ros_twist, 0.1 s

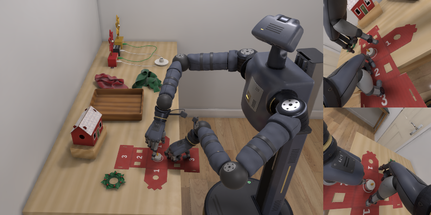R 550 33 61, 0 0 -100, 54 84 0, 72, tips 15 -12 123, 15 105 124, 6 43 75, -10 40 68, -21 38 62. L 460 49 -2, -2 0 -100, -99 12 2, 27, tips 16 -17 106, 16 -75 107, 6 -43 75, -10 -40 67, -21 -39 60. Base. Camera 679 1046 1022, -12 -81 -58, -99 15 -1

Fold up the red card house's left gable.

right_twist: {linear: {x: 0.037, y: 0.067, z: -0.006}, angular: {x: -0.05, y: 0.00, z: -0.13}}
right_gripper: {position: 0.054}
right_thumb: {thumb_x: 0.000, thumb_y: 0.028, thumb_z: -0.002}
right_index: {index_x: 0.000, index_y: -0.031, index_z: -0.001}
right_middle: {middle_x: 0.000, middle_y: 0.000, middle_z: 0.000}
right_ring: {ring_x: 0.000, ring_y: 0.000, ring_z: 0.000}
right_little: {little_x: 0.000, little_y: 0.000, little_z: 0.000}
left_twist: {linear: {x: 0.000, y: 0.000, z: 0.000}, angular: {x: 0.00, y: 0.00, z: 0.00}}
left_gripper: {position: 0.032}
left_thumb: {thumb_x: 0.000, thumb_y: 0.000, thumb_z: 0.000}
left_index: {index_x: 0.000, index_y: 0.000, index_z: 0.000}
left_middle: {middle_x: 0.000, middle_y: 0.000, middle_z: 0.000}
left_ring: {ring_x: 0.000, ring_y: 0.000, ring_z: 0.000}
left_little: {little_x: 0.000, little_y: 0.000, little_z: 0.000}
cmd_vel: {linear: {x: 0.000, y: 0.000}, angular: {z: 0.00}}
